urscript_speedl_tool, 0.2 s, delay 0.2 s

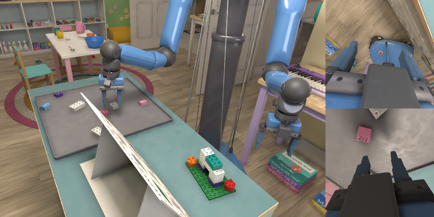R -190 510 843, -4 100 -1, 98 4 22, 47. L 403 529 617, 0 100 0, -96 0 29, 94. Base. Camera 1394, 2 53 85, 100 -4 0

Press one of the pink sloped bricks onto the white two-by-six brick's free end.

speedl(in_tool([0.064, -0.063, 0.031, -0.06, 0.02, 0.62]), a=5) # right
rq_move(126) # right
speedl(in_tool([0.000, 0.000, 0.000, 0.00, 0.00, 0.00]), a=5) # left
rq_move(0) # left
set_base([0.000, 0.000, 0.00])
